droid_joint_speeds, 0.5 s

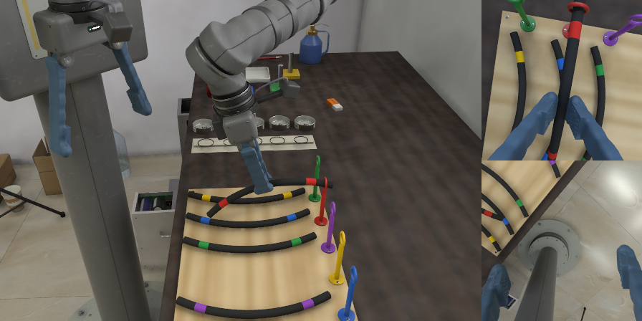R joints 104 38 -85 121 -113 118 -144, 400 -115 1088, 0 0 -100, 15 -99 0, 124. L joints 88 30 -98 114 -145 114 -85, 481 120 908, 18 20 -96, 74 -67 0, 11. Camera 924 -348 1384, -61 57 -55, 69 72 -2

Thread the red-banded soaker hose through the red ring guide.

[0.00, 0.00, 0.00, 0.00, 0.00, 0.00, 0.00, 0.00, 0.02, 0.07, -0.09, -0.11, -0.05, -0.09, -0.11, 1.00]
